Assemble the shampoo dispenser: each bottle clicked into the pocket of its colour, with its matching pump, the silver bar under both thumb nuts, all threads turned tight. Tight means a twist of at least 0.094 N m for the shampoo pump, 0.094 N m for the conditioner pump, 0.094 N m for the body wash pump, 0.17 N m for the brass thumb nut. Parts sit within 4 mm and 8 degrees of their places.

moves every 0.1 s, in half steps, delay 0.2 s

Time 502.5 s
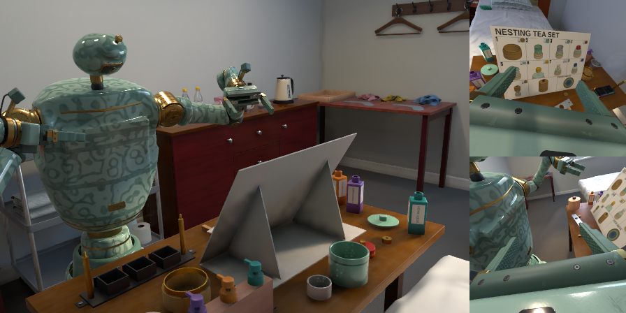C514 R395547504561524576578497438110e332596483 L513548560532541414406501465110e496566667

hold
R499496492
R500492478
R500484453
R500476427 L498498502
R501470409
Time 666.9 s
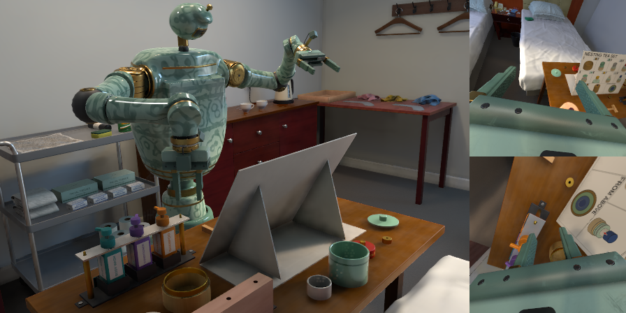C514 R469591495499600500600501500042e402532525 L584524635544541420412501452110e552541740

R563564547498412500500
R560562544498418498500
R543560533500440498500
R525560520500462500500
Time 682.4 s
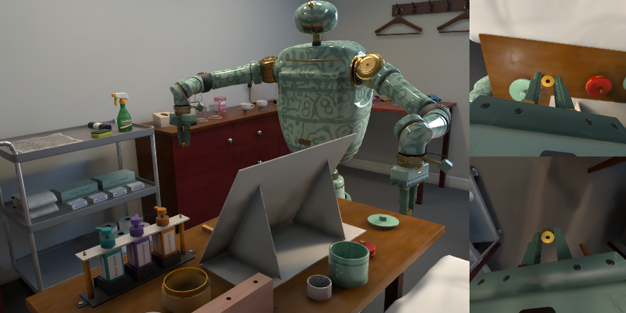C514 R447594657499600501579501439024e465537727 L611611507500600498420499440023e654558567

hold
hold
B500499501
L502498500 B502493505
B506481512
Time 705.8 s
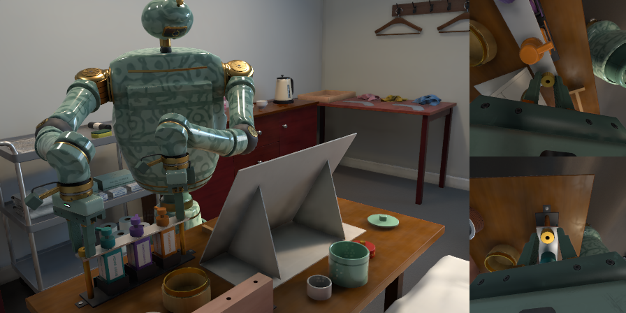C514 R415601452498600500412498547034e380549515 L460601496502600500486500599023e503565551

R500498502500488500500
R500498502498538502500
R500498500498578502500
R500498502498602500493
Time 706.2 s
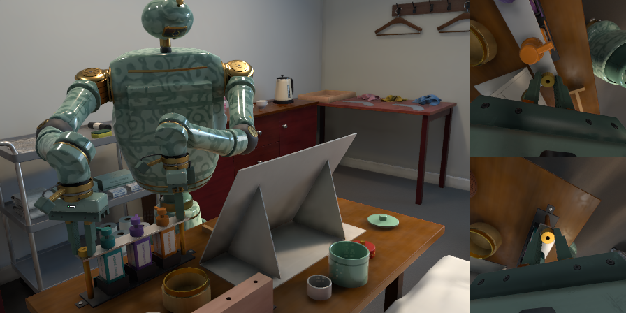C514 R415601452498600500402498520024e380549515 L460601496502600500486500599023e503565551

R500498502498610500504
R500500502498610500500e494492497
R500500502498610500500
R500500502498612500500
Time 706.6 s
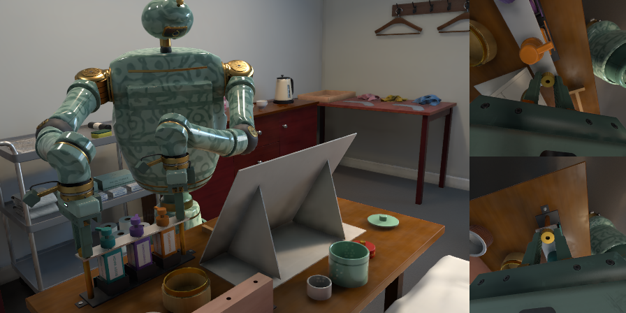C514 R415601452498600500434499575024e380549515 L460601496502600500486500599023e503565551

R500498502498610502500
R500498502496612501500
R500498500496612499500
R500498502496610499500
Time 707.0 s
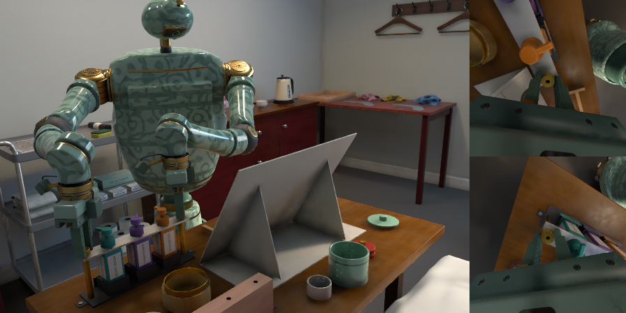C514 R415601452498600501521500598024e379548515 L460601496502600500486500599023e503565551

R500498502498610502500
R500500502498610502500
R500500502498612502500
R500500502496612501500
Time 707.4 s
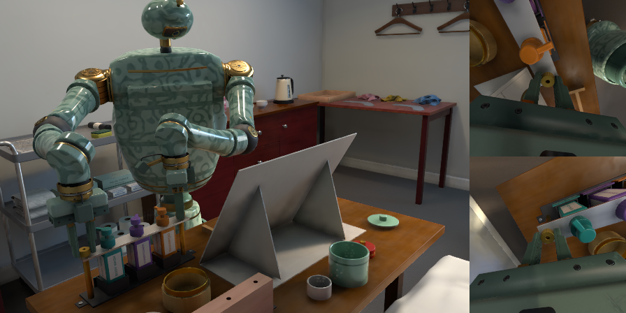C514 R415601452499600500586501551024e379547515 L460601496502600500486500599023e503565551

R500500502496612501500
R500500502498612502500
R500500502498612500500e496490497
R500500502498610500500
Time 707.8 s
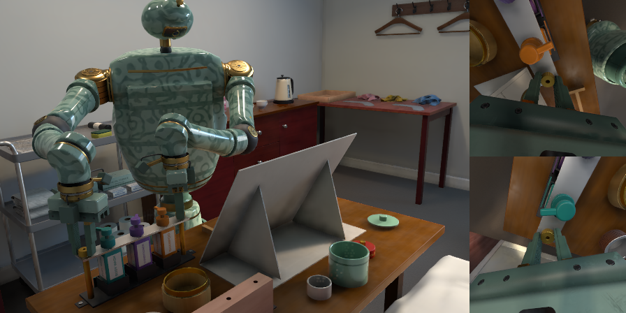C514 R415602452498600500595502470024e378547515 L460601496502600500486500599023e503565551

R500500502498612500500
R500500500498608500500
R500498500496588499500
R500498500496566501500
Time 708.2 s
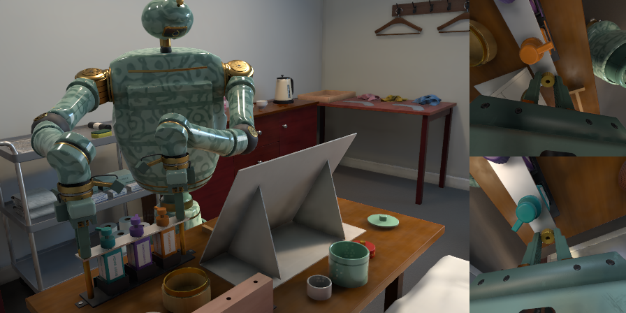C514 R415602452498600500542501409024e378545514 L460601496502600500486500599023e503565551

R500498502498538500500
hold
hold
R500498500500478500510
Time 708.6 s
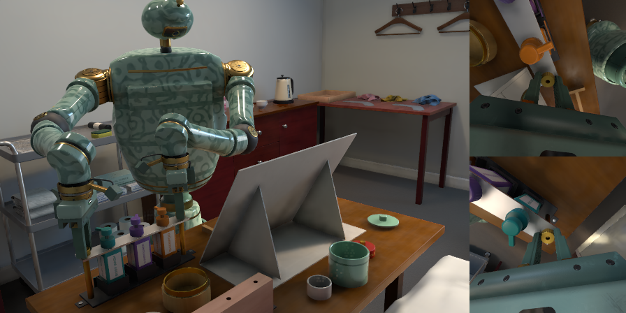C514 R415602452498600500503500400024e378545514 L460601496502600500486500599023e503565551

R500498500500450500500
R502498502500422500500
R502500502502402502500
R500500502502392502500
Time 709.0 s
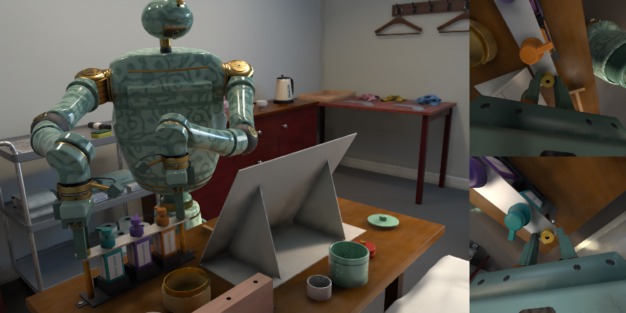C514 R414602452498600500519500402034e378545514 L460601496502600500486500599023e503565551

R502498500502392500500
R500498500502390500500
R500498502504392501500
R500498502504390501500
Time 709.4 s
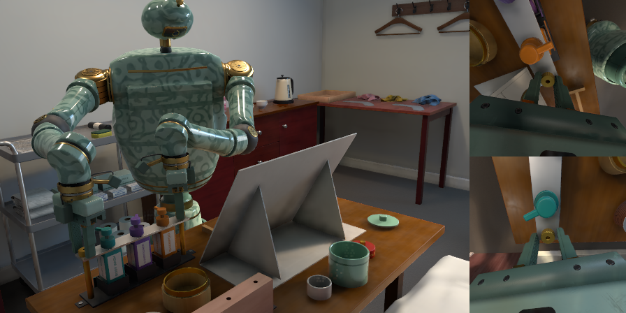C514 R414602452498600499582501443034e378547514 L460601496502600500486500599023e503565551

R502498500502390500500
R502500502502390500500
R502500502502390500500
R502498502502390500500
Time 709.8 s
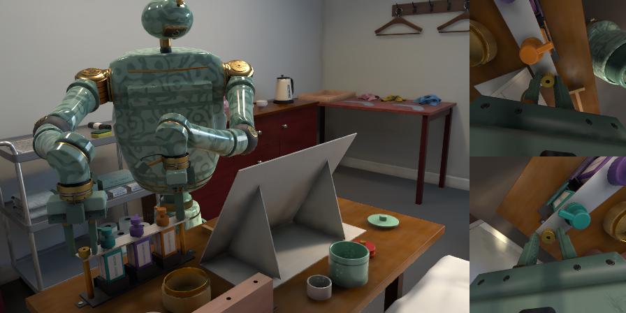C514 R414602452498600500595502531034e379547515 L460601496502600500486500599023e503565551

R502498500502390500500
R502498500502390500500
R500498502502392500500e498498500
R500498502502390500500
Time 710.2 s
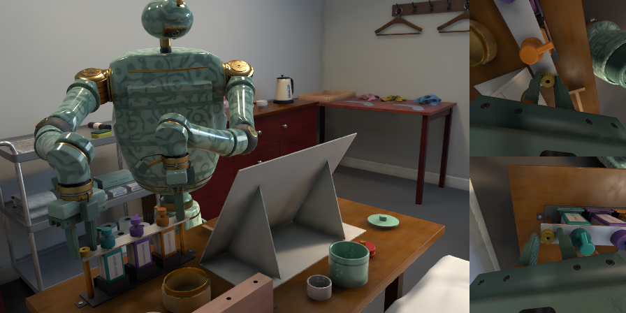C514 R415602452498600500542500591034e380548515 L460601496502600500486500599023e503565551

R500498500502390500500
R502498500502390500500
R500498502502392500500
R500500502502390500500
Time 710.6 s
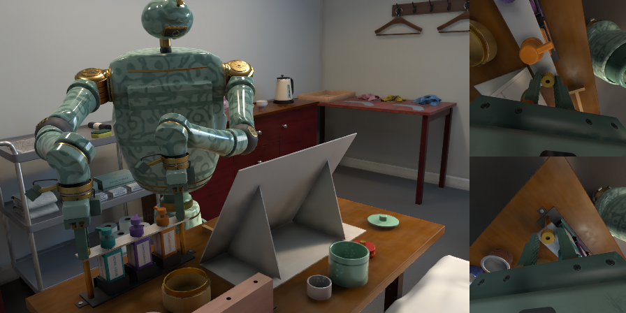C514 R415602452498600501463499593034e380548515 L460601496502600500486500599023e503565551

R500500502502390500500
R500498502502390500500
R502498500500394500500
R502498500500412500500
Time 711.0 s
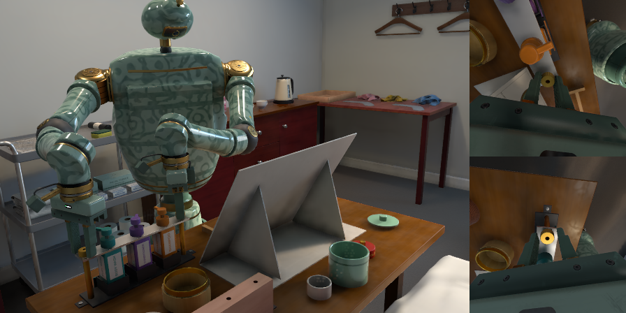C514 R414602452498600501407498537034e380549515 L460601496502600500486500599023e503565551

R500498502500440500485
R500498502500492500500
R500500500500540500500
R500500500498578500500
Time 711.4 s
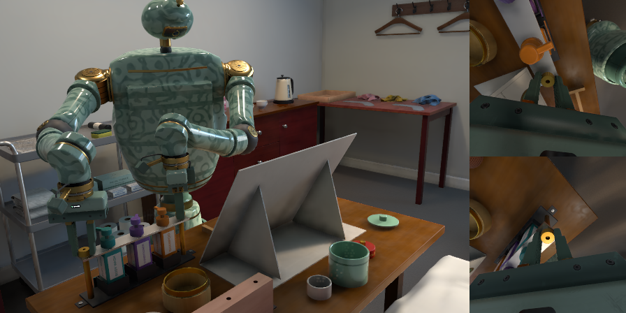C514 R415602452498600500402498483024e380550515 L460601496502600500486500599023e503565551

R500500500498602500493e494494497
R500500500498612500504
R500500500498612502500
R500500500498612502500
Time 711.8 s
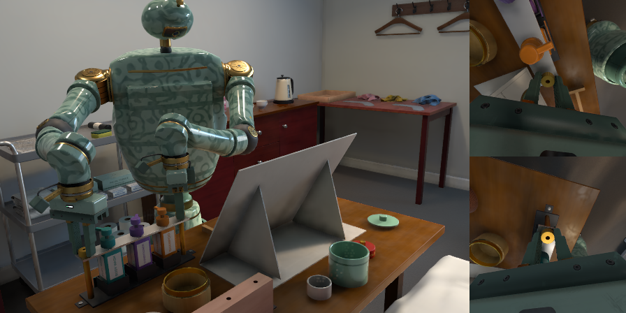C514 R415602452498600500409498542024e380549515 L460601496502600500486500599023e503565551

R500500502496612501500
R500500502496612499500
R500500502498612500500
R500500502498612500500
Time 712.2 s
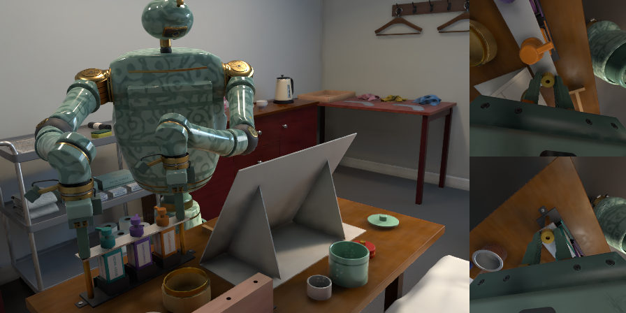C514 R415602452498600500470499595024e380549515 L460601496502600500486500599023e503565551

R500500502498610500500
R500500502496612499500
R500500502496612501500e494492499
R500500502498610502500
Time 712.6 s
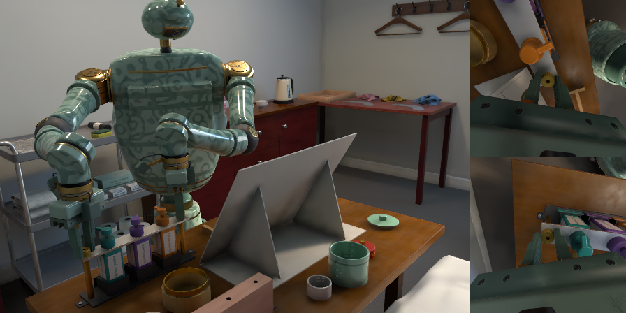C514 R415602452498600501551500586024e380548515 L460601496502600500486500599023e503565551

R500500502498612502500
R500500502496610501500
R500500502496610501500
R500500502498612500500
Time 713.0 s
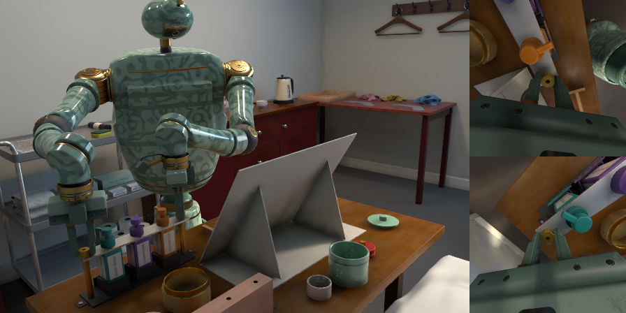C514 R415602452498600500598501521024e379547514 L460601496502600500486500599023e503565551

R500500502498614500500
R500500500498614502500
R500498500498610502500
R500498502498592500500
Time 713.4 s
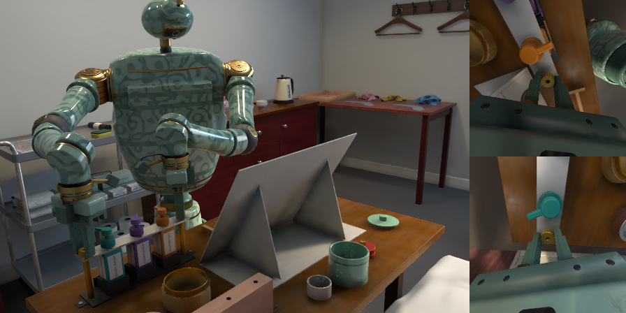C514 R415602452498600500581501442024e378547514 L460601496502600500486500599023e503565551

R500498502498568500500
R500498502500540500500
hold
hold
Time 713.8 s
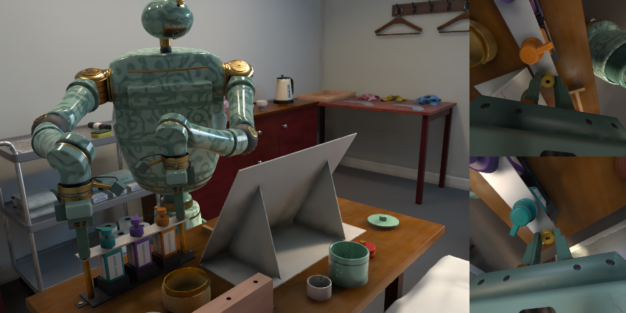C514 R415602452498600500535500406024e378546514 L460601496502600500486500599023e503565551

R502498502498520500492
R500498502498538500500
R500498500500530500500
hold
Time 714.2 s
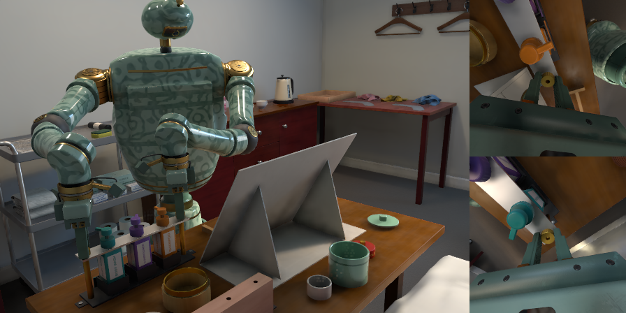C514 R415602452498600499523500403024e378546514 L460601496502600500486500599023e503565551

hold
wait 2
R500498502500504500517
R500498502500508500500
hold
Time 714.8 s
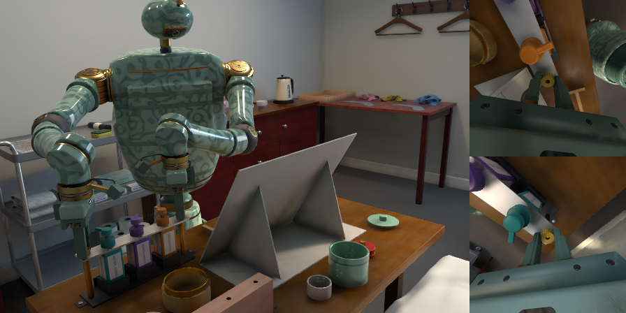C514 R414602452498600500515500401023e378546514 L460601496502600500486500599023e503565551

R502498500
hold
hold
hold
